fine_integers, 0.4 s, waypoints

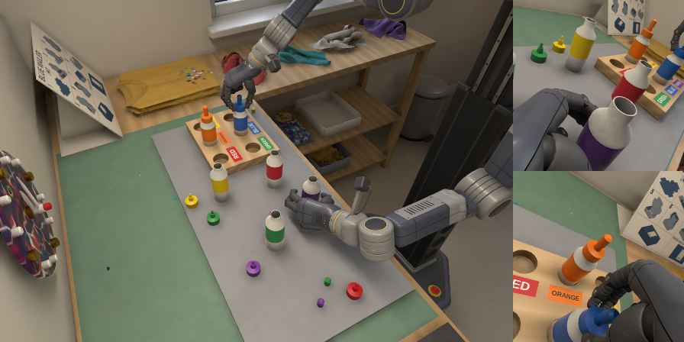R 472 -367 140, 1 -1 -100, 94 -35 1, 24, tips 14 26 124, 23 64 125, 6 66 125, -10 43 55, -22 42 51. L 434 -33 55, -43 -75 -51, -87 49 0, 58, tips 15 -11 124, 24 -84 125, 6 -84 126, -10 -40 66, -22 -39 60. Base. Camera 805 423 731, -31 -63 -71, -89 45 -1
47214,-36692,13968,25690,17847,13,2448,1353,2597,12424,2326,6447,12503,617,6644,12504,-1049,4321,5536,-2224,4229,5070,43377,-3344,5490,10918,-18708,6198,5805,1494,-1060,12422,2401,-8369,12512,629,-8361,12555,-1003,-4009,6600,-2177,-3867,5974,0,0,0

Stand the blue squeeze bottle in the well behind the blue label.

47220,-36650,13600,25690,17846,17,900,1860,5439,11423,2114,5134,12052,618,5342,11952,-1077,4351,5496,-2187,4225,5071,43386,-3308,5517,10924,-18700,6195,5810,1498,-1068,12424,2376,-8420,12490,630,-8338,12586,-1007,-4004,6600,-2153,-3863,5972,-3,2,-1
